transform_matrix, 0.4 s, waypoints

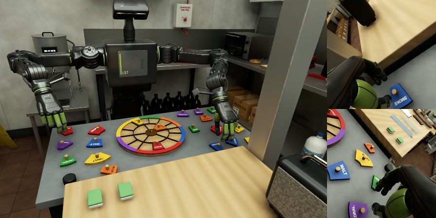R 441 -371 99, 4 3 -100, 94 35 5, 22, tips 15 28 124, 24 65 125, 6 65 125, -10 40 66, -21 39 60. L 638 237 67, 5 0 -100, -100 0 -5, 28, tips 15 -25 124, 24 -68 125, 6 -69 125, -10 -41 66, -22 -39 59. Base. Camera 1225 -246 522, -84 32 -43, 34 94 3
right matrix: -0.351 0.935 0.040 0.441 0.936 0.350 0.031 -0.371 0.015 0.048 -0.999 0.099; gripper: 0.022; thumb: 0.015 0.028 0.124; index: 0.024 0.065 0.125; middle: 0.006 0.065 0.125; ring: -0.010 0.040 0.066; little: -0.021 0.039 0.060
left matrix: 0.002 -0.999 0.046 0.638 -1.000 -0.002 0.002 0.237 -0.001 -0.046 -0.999 0.067; gripper: 0.028; thumb: 0.015 -0.025 0.124; index: 0.024 -0.068 0.125; middle: 0.006 -0.069 0.125; ring: -0.010 -0.041 0.066; little: -0.022 -0.039 0.059
base: 0.000 0.000 0.000

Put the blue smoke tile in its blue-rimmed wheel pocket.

right matrix: -0.351 0.935 0.041 0.441 0.936 0.350 0.031 -0.371 0.014 0.049 -0.999 0.099; middle: 0.006 0.066 0.125; little: -0.021 0.039 0.059
left matrix: 0.002 -0.999 0.045 0.637 -1.000 -0.002 0.001 0.231 -0.001 -0.046 -0.999 0.036; gripper: 0.020; thumb: 0.015 -0.029 0.124; index: 0.024 -0.064 0.125; middle: 0.006 -0.063 0.125; ring: -0.010 -0.041 0.067; little: -0.021 -0.039 0.060
